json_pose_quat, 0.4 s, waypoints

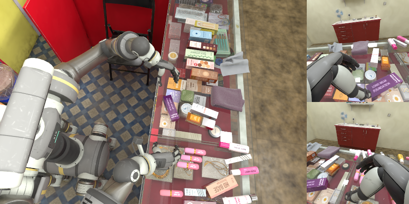R 611 18 178, 5 61 -79, 100 -9 0, 59, tips 12 4 104, 18 75 106, 3 75 106, -11 75 102, -23 76 91. L 594 305 129, 21 -49 -84, -92 -39 0, 59, tips 13 -4 105, 17 -75 105, 3 -75 105, -10 -75 102, -23 -76 91. Camera 561 -109 849, -2 40 -92, 99 14 3
{"right": {"position": [0.611, 0.018, 0.178], "rotation": [0.220, -0.697, -0.639, -0.239], "gripper": 0.059, "thumb": [0.012, 0.004, 0.104], "index": [0.018, 0.075, 0.106], "middle": [0.003, 0.075, 0.106], "ring": [-0.011, 0.075, 0.102], "little": [-0.023, 0.076, 0.091]}, "left": {"position": [0.594, 0.305, 0.129], "rotation": [0.153, 0.799, -0.533, 0.233], "gripper": 0.059, "thumb": [0.013, -0.004, 0.105], "index": [0.017, -0.075, 0.105], "middle": [0.003, -0.075, 0.105], "ring": [-0.010, -0.075, 0.102], "little": [-0.023, -0.076, 0.091]}}

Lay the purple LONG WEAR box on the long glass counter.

{"done": true}
